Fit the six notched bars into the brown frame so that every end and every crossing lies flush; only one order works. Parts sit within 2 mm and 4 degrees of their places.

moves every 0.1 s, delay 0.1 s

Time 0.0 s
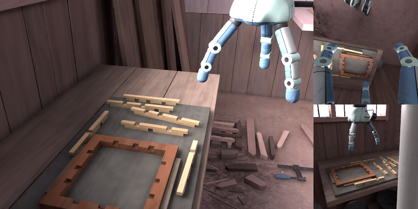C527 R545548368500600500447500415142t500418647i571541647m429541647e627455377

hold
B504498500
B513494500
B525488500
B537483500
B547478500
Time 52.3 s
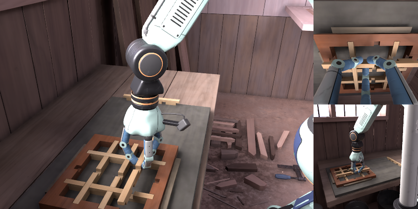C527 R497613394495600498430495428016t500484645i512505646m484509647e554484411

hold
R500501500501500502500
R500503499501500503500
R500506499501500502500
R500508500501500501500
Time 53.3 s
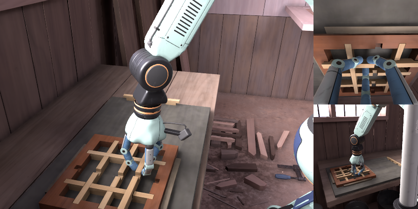C527 R496618394492600500430494428016t500484645i512505646m484509647e553486410

R499501501
R499501500
R500501499
R501501499
R502502500
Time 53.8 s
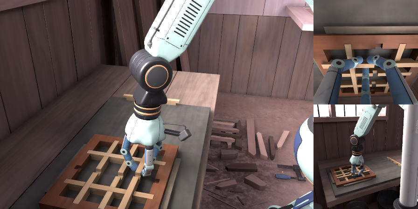C527 R496619394492600500430494428016t500484645i512505646m484509647e553486410

R501502500
R499502500
R499502500m506497497
hold
R500501500
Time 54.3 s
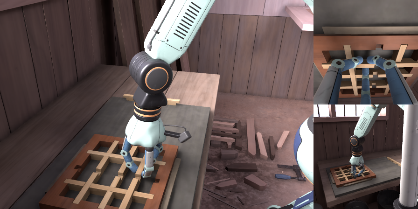C527 R496620394492600500430494428016t500484645i512505646m484509647e552487409

hold
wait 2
R500501500
R500503500t500501500i498500499m504498498
Ri499500500m502499500
Rt500499500i501501500m499501500
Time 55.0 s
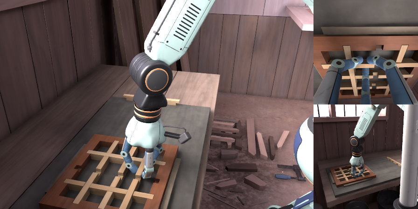C527 R496621394492600500430494428016t500484645i512505646m484509647e552488409

Rt500496500i503502500m497502500
hold
hold
Rt500501500i502502500
Rt500500501i504503500
Ri503504501
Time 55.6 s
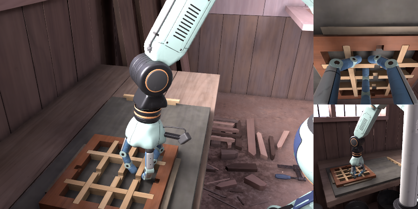C527 R496621394492600500430494428023t500481646i515507646m481511647e552488409

Rt500498501
R500498500m501500499
R500494500i501501500
R500489500t500495500i504503500m497502499
R500483502500501500500
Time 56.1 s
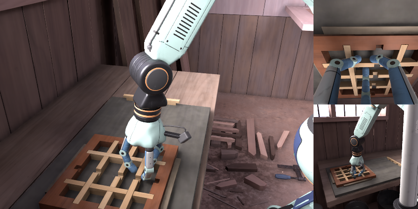C527 R496619394491600500430494428026t500479647i518510647m482511647e552487409

R500479505500502500500
R501481515499507500500i502501500
R502486526499512499500
R503492538499516499500
R503497547499520499500
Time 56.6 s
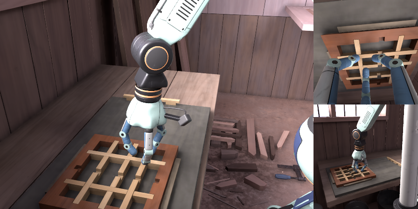C527 R497610401492600500423493436035t500474647i522513647m478513646e557481414

R503500550499522498500
R504500551499523498500
R504500552499524499500
R504500552499523499500
R504500551499522498500
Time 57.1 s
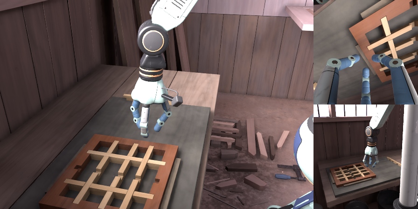C527 R499609428494600500404494473035t500474647i522513647m478513646e559479427

R503500551499523498500
R503501552500523499500
R503500552500523499500
R504500550500523498500
R504500551500523498500
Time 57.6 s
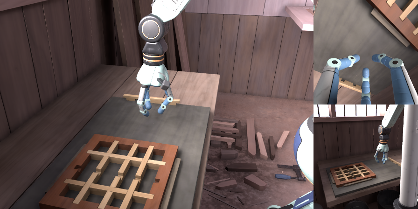C527 R501609457497600499402497517035t500474647i522513647m478513646e560482441

R503501550500522499500
R503501550500522499500
R503503545501520499500
R503505540501518499500
R502507531501513499500
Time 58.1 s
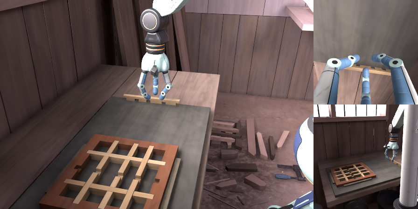C527 R503610484499600499417500556035t500474647i522513647m478513646e560488454

R501507521501509500500
R501505512500506500500
R500502505
hold
R500500500
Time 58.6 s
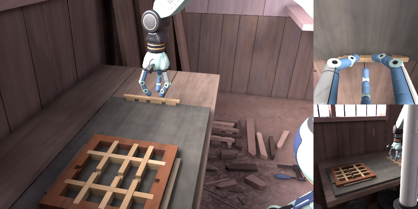C527 R504613495500600499427500569035t500474647i522513647m478513646e560493459

hold
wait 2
R500502500
R500505501
R499509502
R499513502
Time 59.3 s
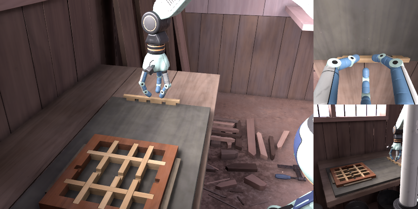C527 R504615495500600500427500568035t500474647i522513647m478513646e559493459

R500513501
R500511500t500505500i496498500m504498500
R500507500501500500500
Rt500505500i496497500
R500501500t500505500i496497500m504498500
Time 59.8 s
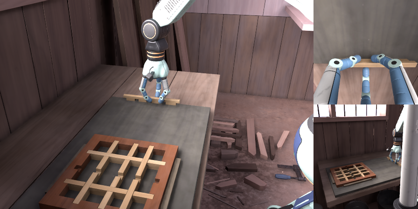C527 R504620496500600500427500568028t500479647i519511647m481511646e557497461

Rt500505500i496497500m504498500
Rt500505500i496498500m504497500
Rt500505500i495498500m504497500
Rt500500499i495498500m499500500
Ri495497500
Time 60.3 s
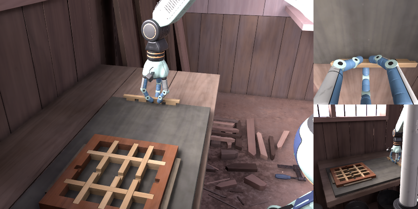C527 R504620496500600500427500568018t500484647i514508647m483510647e557497461

Rt500499499i494497499
Ri494497499
Ri497499499m503499499
Rt500502499i495498497m506497497
hold
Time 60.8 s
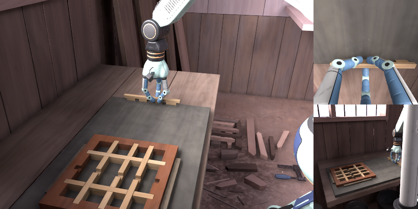C527 R504620496500600500427500568017t500483646i510505647m482510647e557497461

Rt500502499m506497498
hold
hold
R500498500
R500494500
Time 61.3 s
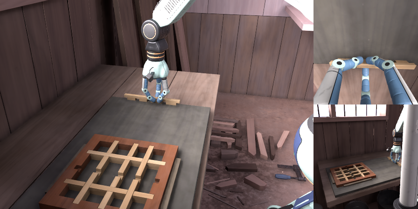C527 R504620496500600500427500568014t500484645i509503646m483509647e557497461

R500487499
R500482499500499500500
R499480498500498500500
R499481495500495500500
R496486486499487500500
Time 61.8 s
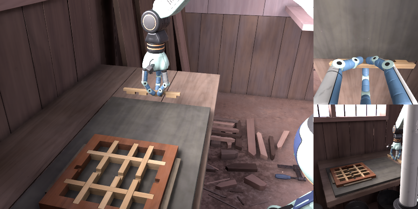C527 R504612495500600501425500567014t500484645i509503646m483509647e560493459

R493493475499478499500
R490497464499469499500i497500499
R488499456499462500500
R487500451499457500500
R486500450499456500500
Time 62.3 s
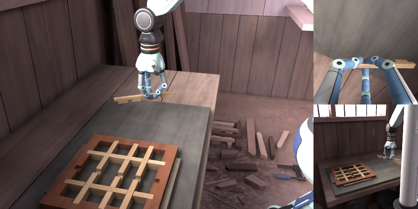C527 R499609477501600499402501518014t500484645i510503646m483509647e559489451

R486500451498456500500
R487500452498457500500
R487500451498456501500
R486500451498456501500
R486500451498457501500
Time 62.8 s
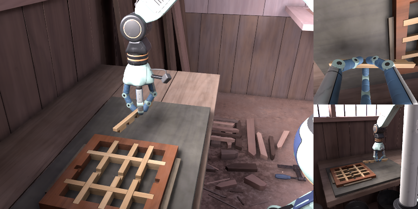C527 R491609450501600498421500438014t500484645i510503646m483509647e554487438

R486500451498457501500
R487500452498457501500
R487500452498456501500
R486500450498456501500
R486500451498457501500
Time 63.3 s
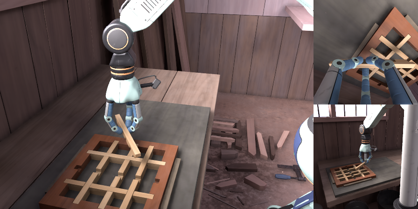C527 R483609422502600497494497400014t500484645i510503646m483509647e550490426

R488500454497459501500
R488501457497461502500
R490504462498466502500
R492506471498474501500
R495508481499483501500
